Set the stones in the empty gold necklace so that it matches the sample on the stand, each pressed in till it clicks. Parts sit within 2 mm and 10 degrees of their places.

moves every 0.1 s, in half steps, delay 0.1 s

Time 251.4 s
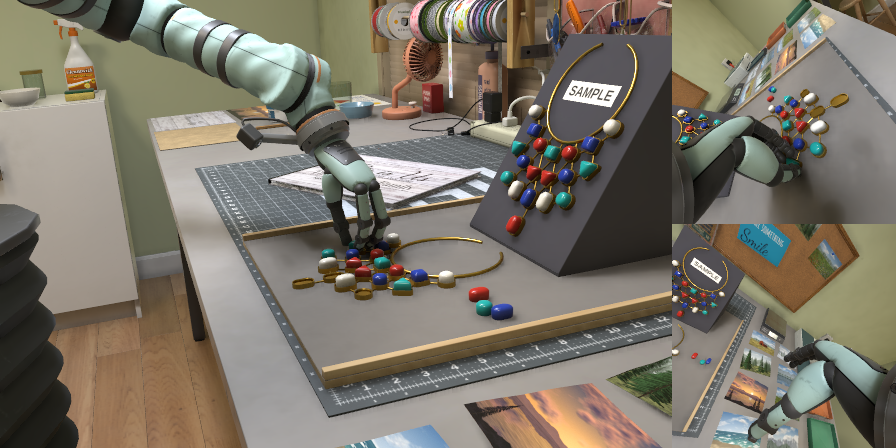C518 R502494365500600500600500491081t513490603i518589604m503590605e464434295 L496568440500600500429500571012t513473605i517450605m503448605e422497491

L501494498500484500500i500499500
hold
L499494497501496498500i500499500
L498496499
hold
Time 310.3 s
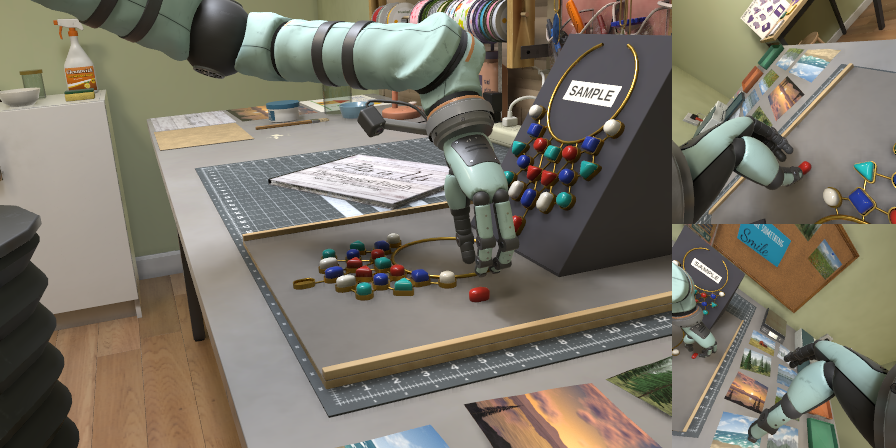C518 R502494365500600500600500491081t513490603i518589604m503590605e464434295 L525562403500600500469500595019t513477605i518445605m503445605e459509463

L496522498
L496542498
L496532498
L496512498
L498502499
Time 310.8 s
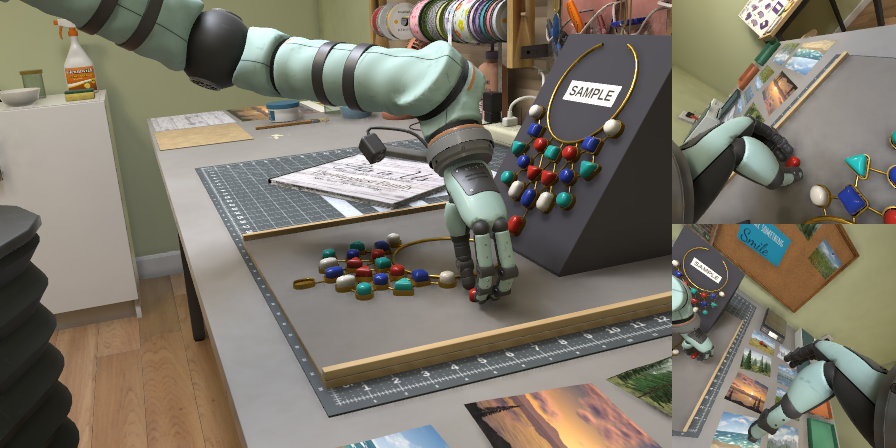C518 R502494365500600500600500491081t513490603i518589604m503590605e464434295 L525569403500600500469500595019t513477605i518445605m503445605e458513462

hold
hold
L496496498t500496500i500502500m500502500
Lt500494500i500504500m500505500
Lt500494500i500504500
L496496498t500494500i500505500m500505500
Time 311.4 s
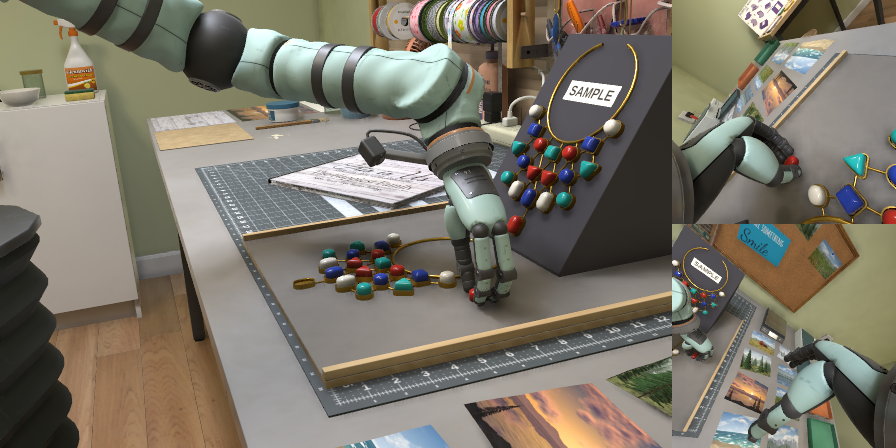C518 R502494365500600500600500491081t513490603i518589604m503590605e464434295 L525570403500600500469500595013t513473605i518447605m503448605e458513461

Lt500495500i500505500m500505500
Lt500500499i500503500m501500500
Lt500494498i500502499m501501499
hold
Lt500492498i500502499m500503499
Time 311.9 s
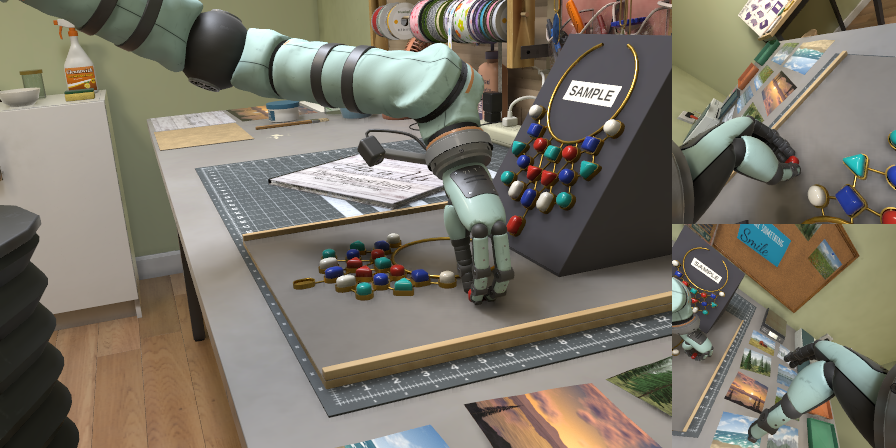C518 R502494365500600500600500491081t513490603i518589604m503590605e464434295 L524570403500600500469500595009t513471605i518450606m504450605e458513462

L498494499t500494498
L498490499t500495499
L496482498
L496474500
L487472502
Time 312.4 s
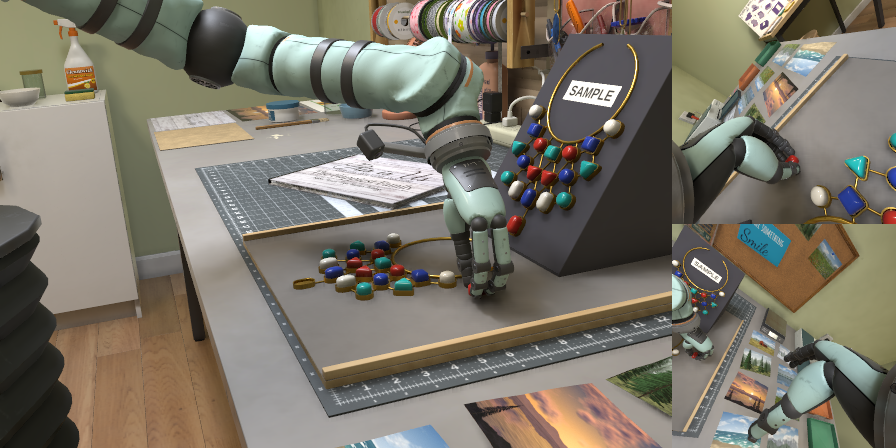C518 R502494365500600500600500491081t513490603i518589604m503590605e464434295 L524567403500600500469500595008t513470605i518449605m503450606e458512462

L474474506
L453478515
L433482522499498502500t500494498i499504499
L417488527
L406494530500498500500
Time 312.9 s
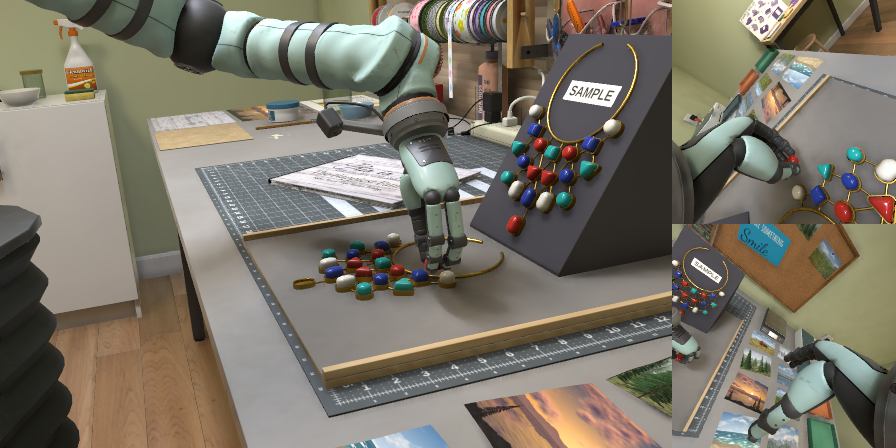C518 R502494365500600500600500491081t513490603i518589604m503590605e464434295 L512562407500600500468500595008t513470605i518450605m503450606e451508471

L400500532500498500500
L403506531499498502500
L416512529499498502500
L430512523
L451508514
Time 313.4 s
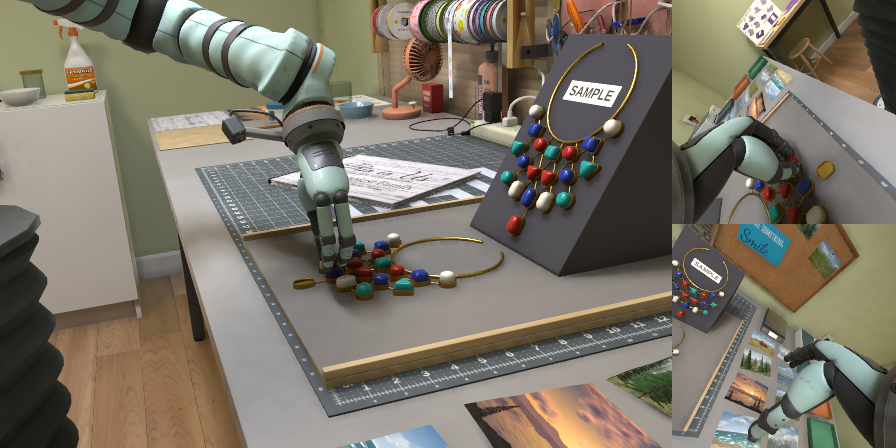C518 R502494365500600500600500491081t513490603i518589604m503590605e464434295 L488564416501600500466500594008t513470605i518450605m503450606e432502486

L468504508500498500500
L485502503t500495499i500503499
hold
L498498499
Lm500502499
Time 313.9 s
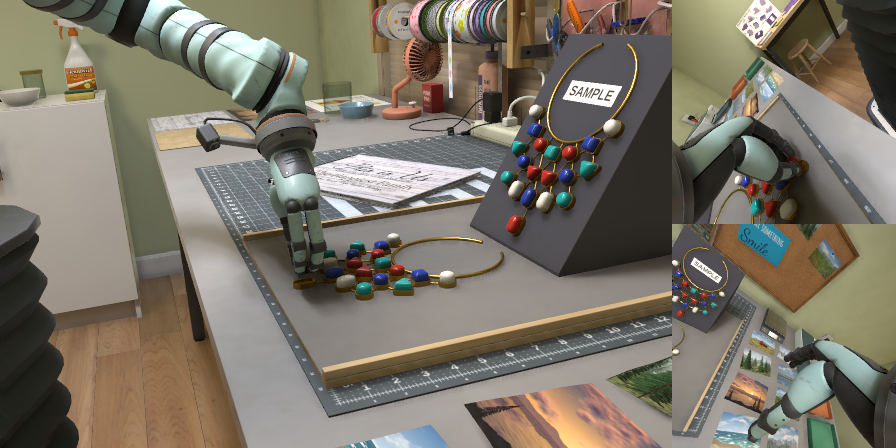C518 R502494365500600500600500491081t513490603i518589604m503590605e464434295 L482565417500600500465501594008t513471605i518450605m503450606e427499489

L498498499
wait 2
L496502500502508501500
L495506502502514501500
L497506501500510500500
L498506499
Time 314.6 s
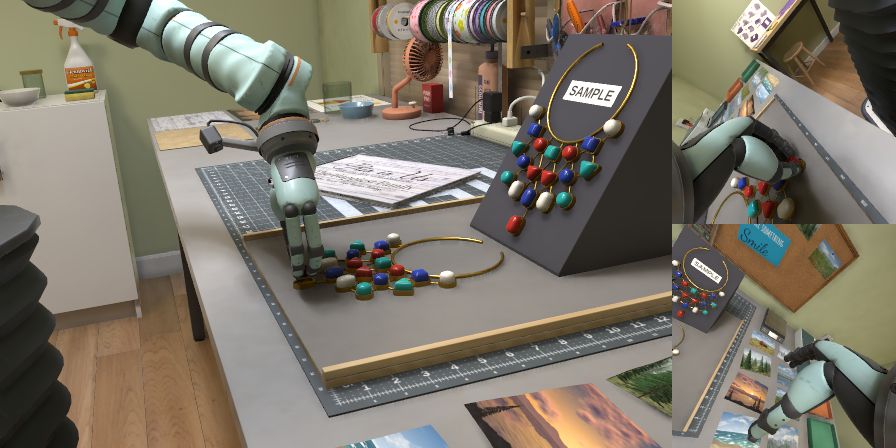C518 R502494365500600500600500491081t513490603i518589604m503590605e464434295 L481567418500600500470500595008t513471605i518450605m503450605e427500488

L496508498
L496506498
L498502499
hold
hold
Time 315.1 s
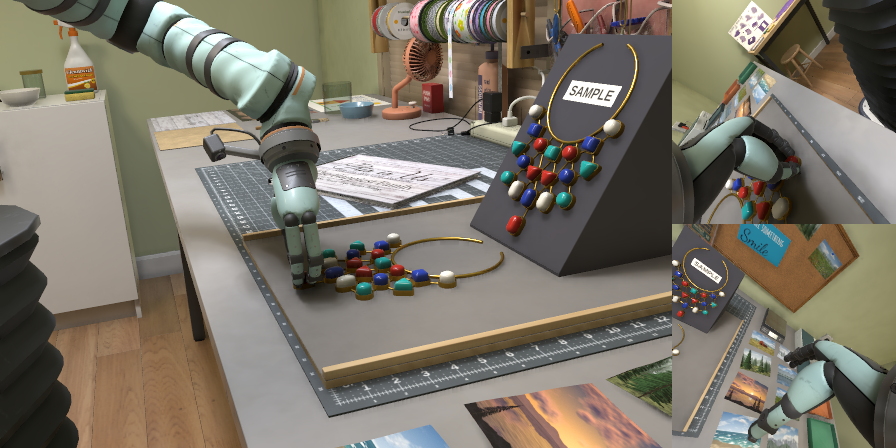C518 R502494365500600500600500491081t513490603i518589604m503590605e464434295 L481569418500600500471500596008t513471605i518450605m503450605e427501488

L498498499t500497499i500501500m500501500
Lt500499500i500500501m500500501
L498496499t500501500i500499500m500499500
Lt500502500i500498500m500498500
L498496499t500503500i500498499m500497499
L498494499i500497500
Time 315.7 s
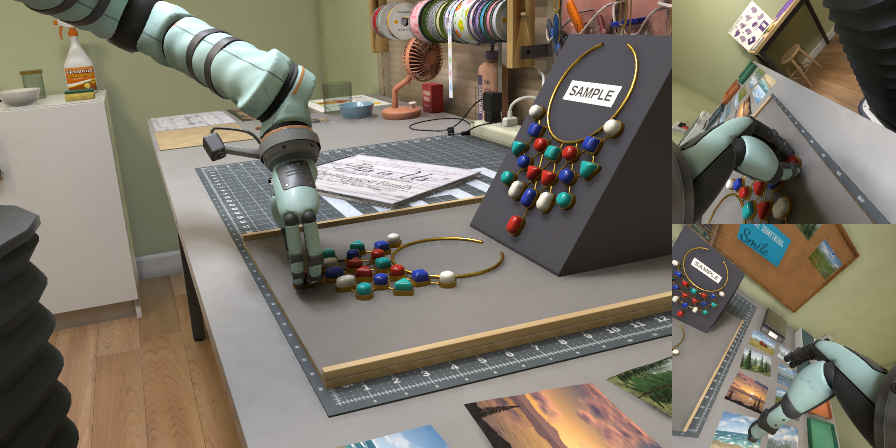C518 R502494365500600500600500491081t513490603i518589604m503590605e464434295 L481569418500600500471500596011t513472605i518448606m503449606e427501488

L499490497500496500500t500503500i500499500m500499500
L500488496500492500500t500501499
L499490497500492500500i500501500
hold
hold
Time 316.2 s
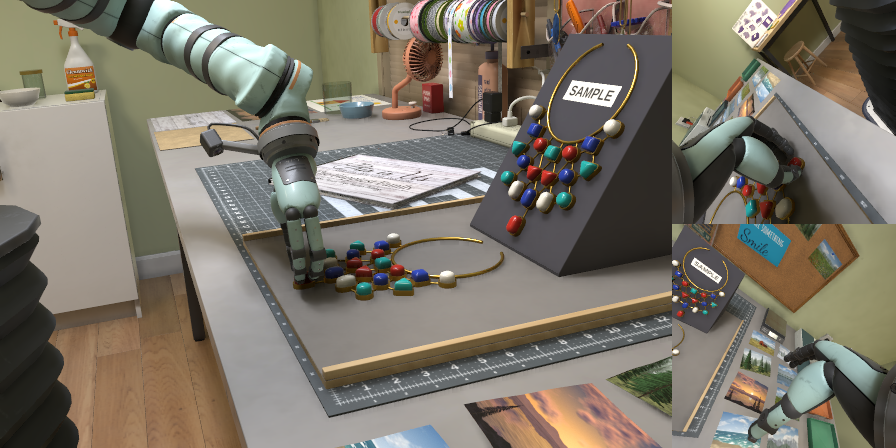C518 R502494365500600500600500491081t513490603i518589604m503590605e464434295 L482567418500600500467500594015t513475605i518447606m503447605e427500488

hold
Lt500496500i500506500m500506500
hold
Lt500496500i500506499m500506499
Lt500496500i500507499m500506499
Lt500496500i500506500m500506500
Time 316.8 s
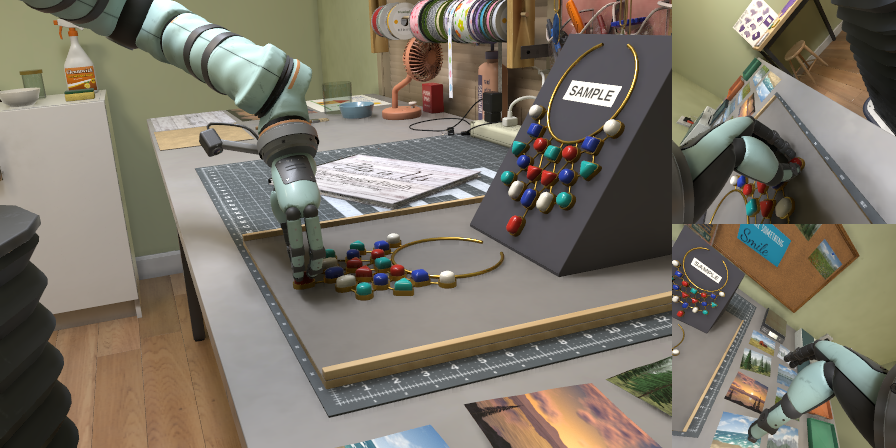C518 R502494365500600500600500491081t513490603i518589604m503590605e464434295 L482567418500600500467500594005t513471604i518453605m503453605e427500488

Lt500498500i499500500m501500500
Lt500497499i499502499m501501499
Lt500494498i499503498m501502498
L498502499t500495498i500504498
L496510498t500494498i500505498m500504498
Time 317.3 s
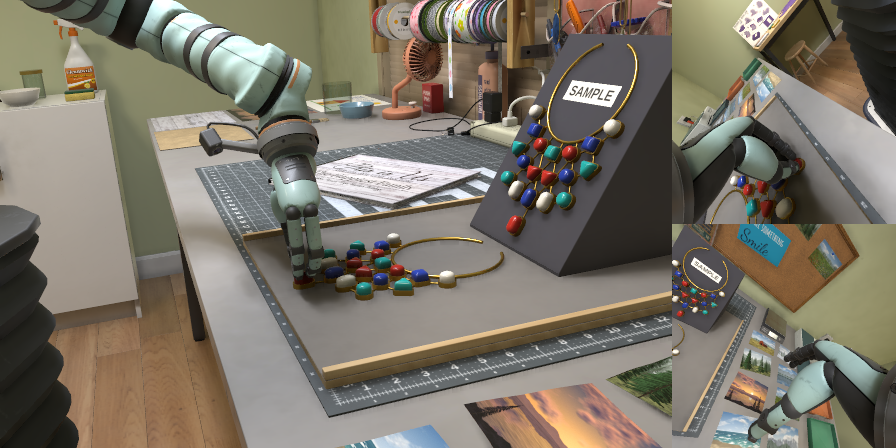C518 R502494365500600500600500491081t513490603i518589604m503590605e464434295 L482567418500600500467500594001t513468604i517455605m504454605e427500488

L496518500
L497524501m500503499
L497526501
L497528501
hold
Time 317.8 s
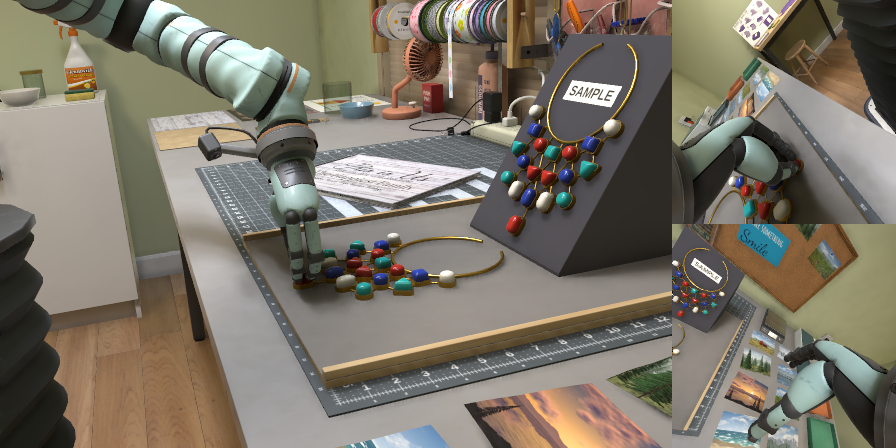C518 R501494365500600500600500491081t513490603i518589604m503590605e464435295 L482568417500600500467500594000t512469604i518457605m504455605e427501488

L498528504
L498520504
L498504504
L497498501
L497498501
hold
